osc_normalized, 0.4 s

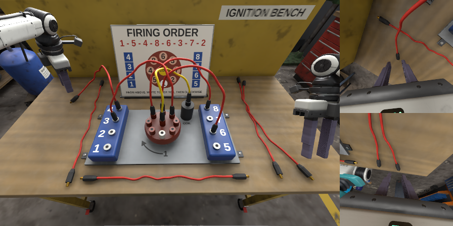R 326 -446 82, -64 -1 -77, 2 -100 0, 38. L 632 454 96, 3 26 -96, -72 -67 -20, 39. Base. Head 0 50. Camera 147 0 491, 64 0 -77, 0 -100 0

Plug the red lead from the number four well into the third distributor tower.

[0.000, 0.000, 0.000, 0.000, 0.000, 0.000, 0.40, 0.000, 0.016, -0.142, -0.014, -0.001, -0.014, 0.39, 0.000, 0.000, 0.000, 0.000, 0.000]
